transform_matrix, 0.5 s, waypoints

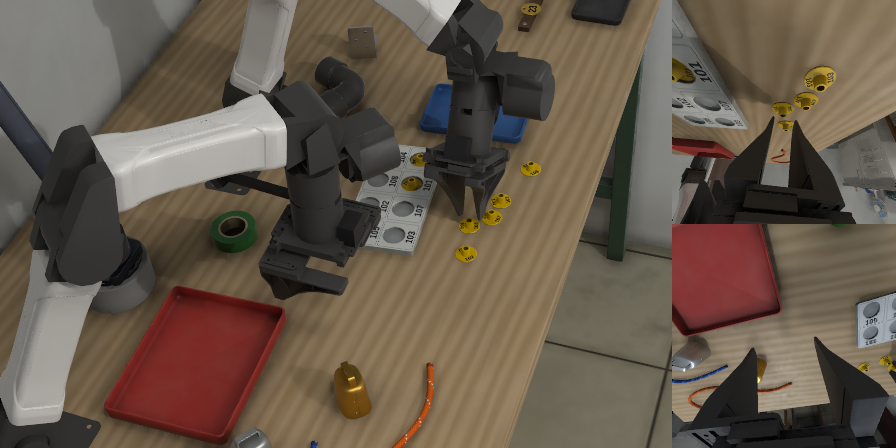R 269 9 107, -5 1 -100, 1 100 1, 75. L 419 232 30, 0 -50 -87, 100 -6 4, 25. Camera 763 -757 1083, -34 62 -71, 92 37 -12
right matrix: -0.999 0.005 -0.048 0.269 0.005 1.000 0.013 0.009 0.048 0.013 -0.999 0.107; gripper: 0.075
left matrix: 0.066 0.998 0.004 0.419 0.863 -0.055 -0.502 0.232 -0.500 0.037 -0.865 0.030; gripper: 0.025

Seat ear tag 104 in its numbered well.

left matrix: 0.045 0.998 -0.032 0.415 0.864 -0.055 -0.500 0.232 -0.501 -0.005 -0.866 0.016
